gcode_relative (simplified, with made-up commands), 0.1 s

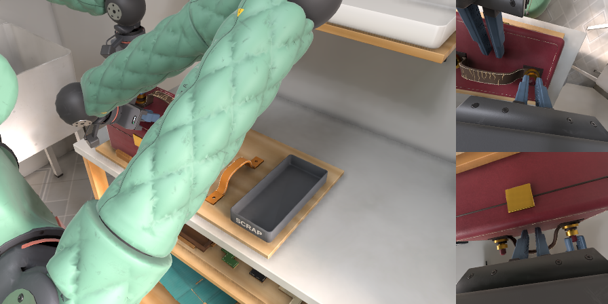R 466 162 152, 82 13 -56, -15 99 0, 14. L 493 253 182, 0 0 -100, -15 99 0, 14. Camera 61 -595 708, 51 59 -63, 75 -66 -1

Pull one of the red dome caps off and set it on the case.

T1 G91 G1 X0.6 Y0.4 Z-0.4
T2 G91 G1 X0.4 Y0.2 Z4.8 A0.0 B0.0 C0.0 S0.2
